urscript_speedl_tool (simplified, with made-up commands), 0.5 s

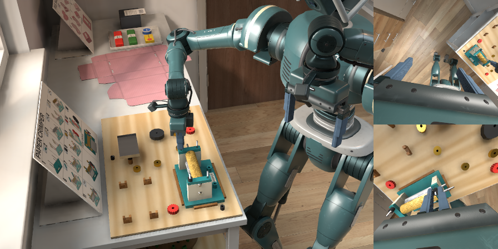R -57 938 1198, 1 100 0, 7 0 100, 12. L 239 587 789, 0 100 0, -66 0 75, 110. Base. Camera 1065, -2 58 81, 100 4 0

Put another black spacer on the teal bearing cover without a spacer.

right: speedl(in_tool([0.000, 0.000, 0.024, 0.00, 0.00, 0.00]), a=5)
right: rq_move(240)
left: speedl(in_tool([0.000, 0.000, 0.000, 0.00, 0.00, 0.00]), a=5)
left: rq_move(0)
set_base([0.000, 0.000, 0.000])
